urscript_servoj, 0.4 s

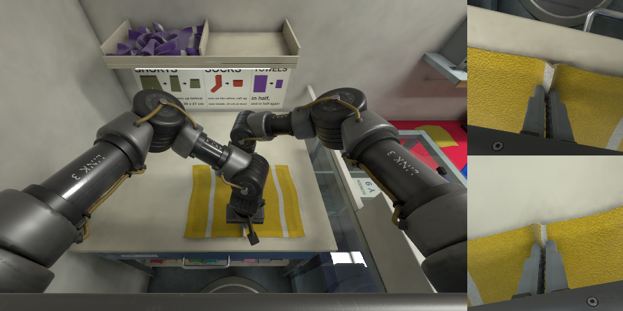R joints 81 -2 -118 70 -57 -13 -15, 582 -30 164, 25 0 -97, -2 -100 -1, 4. L joints 82 -12 -120 98 -62 -12 18, 354 -34 163, 0 0 -100, 2 100 0, 4. Torso joints 802. Base. Head 0 52. Camera 126 0 830, 62 0 -78, 0 -100 0
servoj([1.4191, -0.0280, -2.0558, 1.2237, -0.9968, -0.2258, -0.2628]) # right
rq_move(245) # right
servoj([1.4286, -0.2018, -2.1019, 1.7174, -1.0900, -0.2079, 0.3141]) # left
rq_move(245) # left
set_torso([0.802])
set_base([0.000, 0.000, 0.0000])
set_head([-0.0005, 0.9005])

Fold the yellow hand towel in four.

servoj([1.5052, 0.0019, -1.9909, 1.3569, -1.0533, -0.2551, -0.1862]) # right
rq_move(255) # right
servoj([1.5344, -0.1548, -2.0176, 1.8594, -1.1541, -0.1525, 0.3985]) # left
rq_move(255) # left
set_base([0.000, 0.000, -0.0003])
set_head([0.0001, 0.8988])
